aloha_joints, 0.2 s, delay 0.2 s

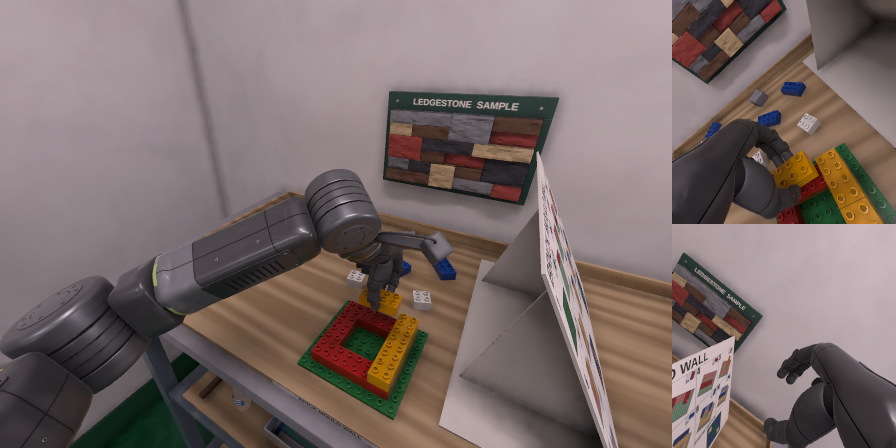R joints 145 70 -79 117 66 -98 55, 450 -368 360, 49 -18 -85, 80 -30 52, 51, tips 15 14 124, 24 79 125, 7 80 125, -10 40 66, -21 39 60. L joints 96 13 -68 93 59 -86 46, 548 -55 90, 0 -1 -100, -88 47 -1, 27, tips 15 -25 124, 24 -67 125, 7 -66 125, -10 -42 56, -22 -42 51. Torso joints 178. Base. Camera 176 2 426, 88 4 -48, 4 -100 -1
[1.675, 0.235, -1.180, 1.616, 1.038, -1.495, 0.796, 0.28, 0.015, -0.025, 0.124, 0.024, -0.067, 0.125, 0.007, -0.066, 0.125, -0.010, -0.042, 0.056, -0.022, -0.042, 0.051, 2.522, 1.214, -1.378, 2.048, 1.150, -1.718, 0.962, 0.53, 0.015, 0.014, 0.124, 0.024, 0.079, 0.125, 0.007, 0.080, 0.125, -0.010, 0.040, 0.066, -0.021, 0.039, 0.060, 0.178, 0.000, 0.000, 0.000]

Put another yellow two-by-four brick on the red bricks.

[1.620, 0.260, -1.199, 1.656, 1.010, -1.446, 0.765, 0.12, 0.016, -0.041, 0.120, 0.023, -0.060, 0.123, 0.006, -0.058, 0.122, -0.011, -0.042, 0.057, -0.022, -0.042, 0.051, 2.522, 1.215, -1.378, 2.048, 1.150, -1.717, 0.961, 0.53, 0.015, 0.014, 0.124, 0.023, 0.080, 0.125, 0.007, 0.081, 0.125, -0.010, 0.040, 0.065, -0.021, 0.039, 0.060, 0.178, 0.000, 0.000, 0.000]
